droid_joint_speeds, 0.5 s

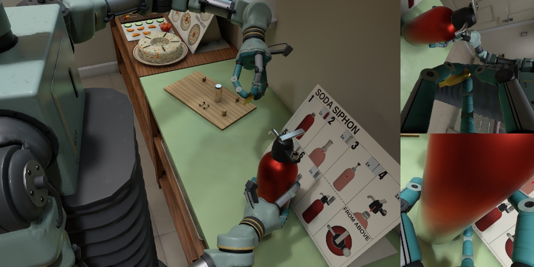R joints 8 7 -21 91 -131 35 -149, 548 3 100, 70 67 -24, 69 -72 0, 110, tips 0 -77 146, 48 30 148, -47 29 148. L joints 80 50 -91 75 -56 91 -107, 504 182 310, -23 -86 -45, 13 -49 86, 14, tips 0 12 145, 13 -8 146, -15 -9 146. Torso joints 442. Base. Camera 243 -505 850, 13 71 -69, 98 -18 0

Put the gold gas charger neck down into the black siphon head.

[0.00, 0.00, 0.00, 0.00, 0.00, 0.00, 0.00, 0.33, 0.000, 0.000, 0.000, 0.000, 0.000, 0.000, 0.000, 0.000, 0.000, -0.15, -0.48, 0.31, -0.29, 0.30, -0.03, -0.23, 1.00, 0.000, 0.000, 0.000, 0.000, 0.000, 0.000, 0.000, 0.000, 0.000, 0.001, 0.000, 0.000, 0.000]
